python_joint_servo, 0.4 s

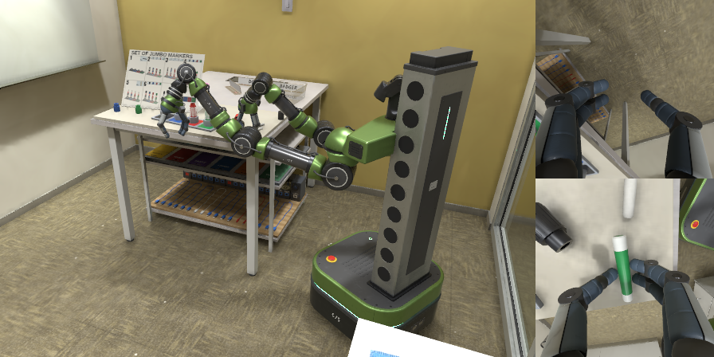R joints -51 90 44 -18 -97 -160, 557 308 781, 0 0 -100, -93 -38 0, 17, tips 0 -18 145, 12 15 146, -12 17 146. L joints 34 94 47 -34 -111 -147, 592 640 836, 0 0 -100, 2 100 0, 44, tips 0 31 145, 12 -30 146, -12 -30 146. Torso joints 10. Base. Camera -882 1322 1437, 70 -55 -45, -61 -79 2
right.servo_j([-0.886, 1.578, 0.773, -0.318, -1.701, -2.790])
right.gripper.move(0.017)
right.move_thumb(0.000, -0.018, 0.145)
right.move_index(0.012, 0.015, 0.146)
right.move_middle(-0.012, 0.017, 0.146)
left.servo_j([0.597, 1.648, 0.818, -0.599, -1.943, -2.558])
left.gripper.move(0.044)
left.move_thumb(0.000, 0.031, 0.145)
left.move_index(0.012, -0.030, 0.146)
left.move_middle(-0.012, -0.030, 0.146)
torso.move(0.010)
base.move(0.000, 0.000, 0.000)

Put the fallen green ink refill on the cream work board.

right.servo_j([-0.886, 1.575, 0.773, -0.319, -1.700, -2.790])
right.gripper.move(0.030)
right.move_thumb(0.000, -0.024, 0.145)
right.move_index(0.012, 0.023, 0.146)
right.move_middle(-0.012, 0.021, 0.146)
left.servo_j([0.597, 1.649, 0.818, -0.599, -1.943, -2.558])
left.gripper.move(0.043)
left.move_index(0.012, -0.029, 0.146)
